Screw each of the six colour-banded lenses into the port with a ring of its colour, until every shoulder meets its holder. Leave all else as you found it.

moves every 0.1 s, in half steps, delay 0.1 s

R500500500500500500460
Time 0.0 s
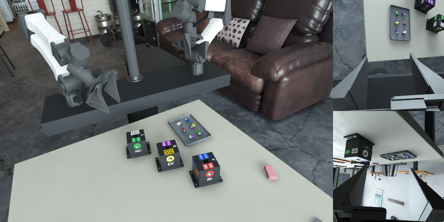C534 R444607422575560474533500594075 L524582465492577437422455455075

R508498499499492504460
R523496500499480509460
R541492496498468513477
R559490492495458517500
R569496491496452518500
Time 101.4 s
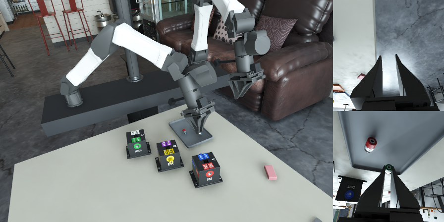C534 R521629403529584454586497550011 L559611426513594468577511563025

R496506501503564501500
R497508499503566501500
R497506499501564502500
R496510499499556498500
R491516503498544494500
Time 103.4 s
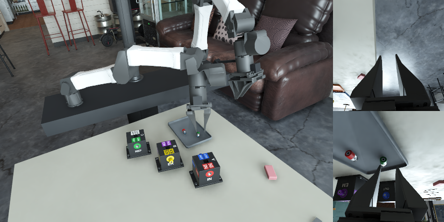C534 R522627402502584445599490488027 L559611426513594468577511563025

hold
hold
R498490507501482508497 L521496512500494500500
R492484513503464516500 L545496520500486500500
R486486515505444526500 L567496529500476500500
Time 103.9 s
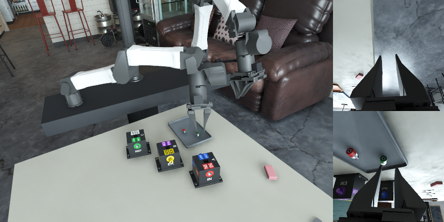C534 R521627403503584446600494495024 L562611428514594469575511565025

R484486516505432532500 L573496534498474501500
R489486512503424533500 L569496535498476501500
R489490510501422534500 L555496531500480500500
R491490505501420534500 L538498523500486500500
R490490501501420534500 L525498517501490502500
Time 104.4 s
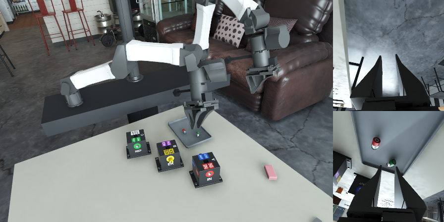C534 R517626406509588453577524559024 L578611436520594472560511579025

R493488498500420532500 L516498509
R494490496500422530500
R496490495500420530500
R499490492500420530500 L500502500
R504488492499418528500
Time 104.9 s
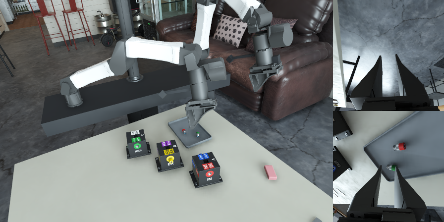C534 R515625405513591460521537591024 L580611437520594473558511581025

R507486495498418526500
R508488497498418526500
R511490496498418526500
R514492497498416524500
R516492499498416524500
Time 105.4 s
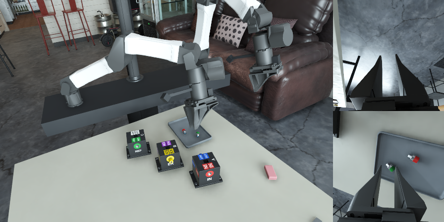C534 R516623403516594469449534579024 L580611437520594473558511581025

R518494504497416522500
R522496507498418518500
R519500512499428515500
R517502513500442511500
R514506510500460506500
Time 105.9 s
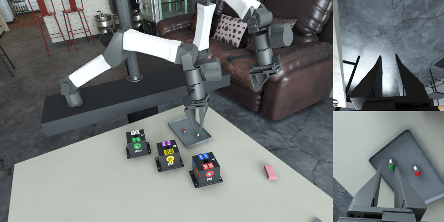C534 R520624404516596479405521523024 L580611437520594473558511581025

R508506510499474504500
R507500508
hold
hold
R497496499501500497500
R490502497503502497500
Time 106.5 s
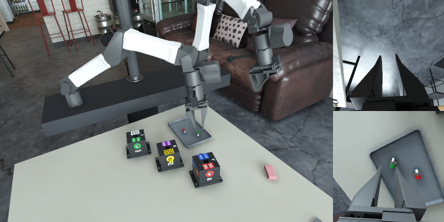C534 R521626404515597481402518513024 L580611437520594473558511581025

R489514500
R493522498502500499500
R497522497
R501518497
R501518497
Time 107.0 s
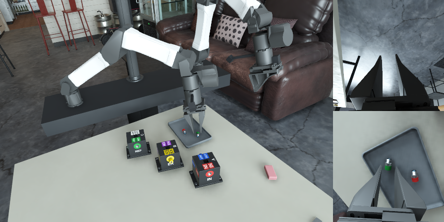C534 R519630404516597482403518513024 L580611437520594473558511581025

R499516498
R497514499501500502500
hold
hold
R497512499
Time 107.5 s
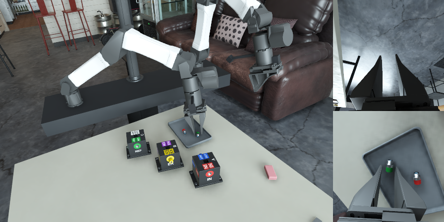C534 R519632404516597481403519513024 L580611437520594473558511581025

hold
hold
R497512497
R494514496499502504500
R494514496
hold
hold
R494516494499500504500
R493518492
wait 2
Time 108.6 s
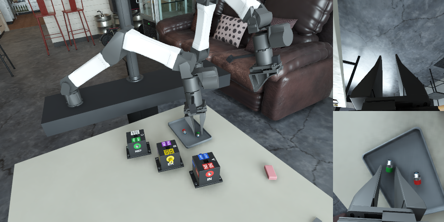C534 R519632404516597481403519513024 L580611437520594473558511581025

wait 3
R494518494501500502476
hold
hold
R492518496499500504500
hold
hold
R485484486506512500500
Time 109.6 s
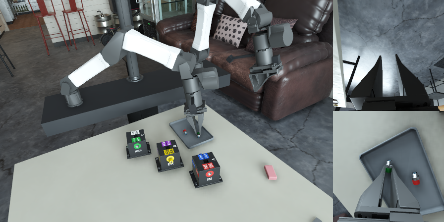C534 R519632403516597480403519513011 L580611437520594473558511581025

R476454474511528496500
R462438463518548492500
R451436456525564487500
R442442455530576488500
R438450456532580489500
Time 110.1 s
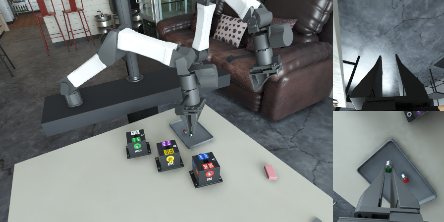C534 R512625397514598488412518543011 L580611437520594473558511581025

R438456462531580491500
R436466469532580495500
R436470474535582496500
R438478473535582496500
R438486475537582498500
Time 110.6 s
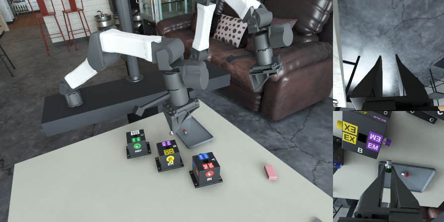C534 R496614387519598504462504593011 L580611437520594473558511581025

R439492477539584501500
R445498477540584501500
R452502477540582501500
R452510477541582503500
R452516477544580504500
